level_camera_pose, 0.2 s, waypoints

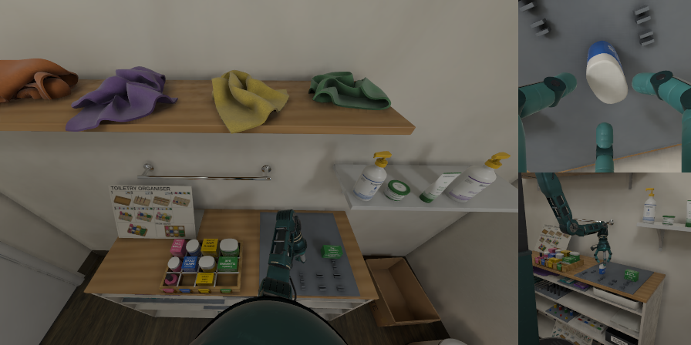R 147 828 336, -1 99 12, -63 -10 77, 60, tips 0 -38 153, 33 19 152, -34 19 153. Base. Head 8 44. Camera 924, 0 69 72, 100 0 0
R537707334499599512437490577060t500500500i500500500m500500500 B500500500 E500500

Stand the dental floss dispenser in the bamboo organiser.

R537712334499599512437490577061i500501500m499500500
